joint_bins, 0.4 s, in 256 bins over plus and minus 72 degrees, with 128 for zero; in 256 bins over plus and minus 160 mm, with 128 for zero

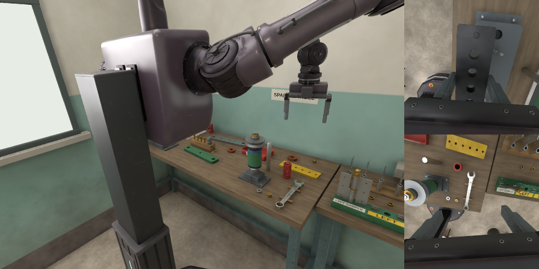R joints 137 54 -132 115 -77 22 -51, 436 -272 318, 0 0 -100, 26 -97 0, 110. L joints 96 83 -128 60 -62 15 -19, 339 681 107, 0 1 -100, 100 1 0, 56. Torso joints 870. Base. Camera -301 -509 561, 64 67 -37, 70 -71 -8

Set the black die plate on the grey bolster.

128 128 128 128 128 128 128 255 124 118 130 126 129 130 136 106 128 128 128 128
